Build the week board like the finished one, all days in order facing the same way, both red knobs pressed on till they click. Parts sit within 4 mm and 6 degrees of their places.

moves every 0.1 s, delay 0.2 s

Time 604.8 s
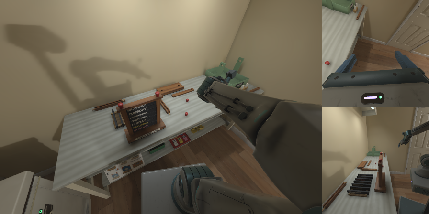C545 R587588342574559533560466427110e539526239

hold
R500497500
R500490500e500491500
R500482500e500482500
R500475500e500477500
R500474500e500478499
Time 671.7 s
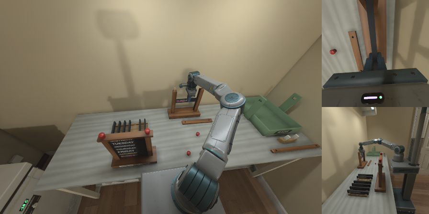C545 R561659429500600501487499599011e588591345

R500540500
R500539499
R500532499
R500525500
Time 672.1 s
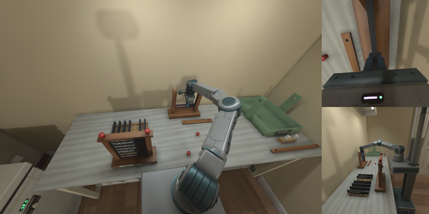C545 R561676429500600501486499599011e588599347

R500516500
R500510500
R500504500
hold
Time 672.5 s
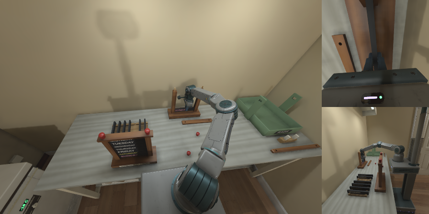C545 R561687429500600501487499599011e588604348

hold
R500501500500500500526
hold
hold
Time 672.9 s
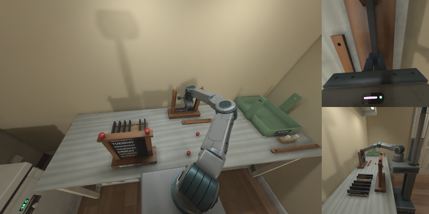C545 R561688429500600501487499599011e588605349

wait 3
R500491500
R500481500
R500466500
R500455499
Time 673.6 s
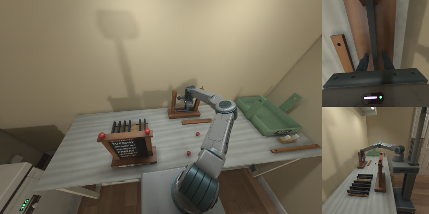C545 R561687429500600501487499599037e588605348

R500445500e501474492
R499443498
R496445493500501500500
R491450486500503499500
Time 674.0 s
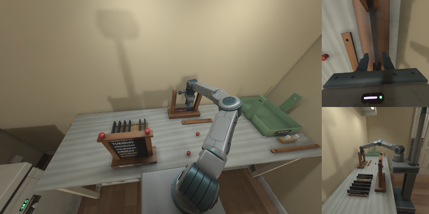C545 R561670428500600501486499599037e589595346

R483458475501506499500
R476465467501509499500
R470471462501511499500
R466474461501513499500
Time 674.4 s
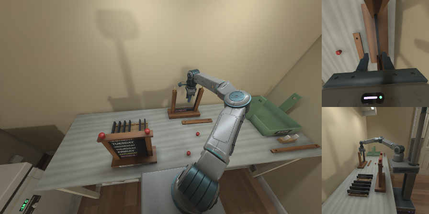C545 R557650423502600502491498600037e589582341

R463477461501514500500
R461479462501514500500e494471482
R458482465502514500500e489474486
R454484467502514500500
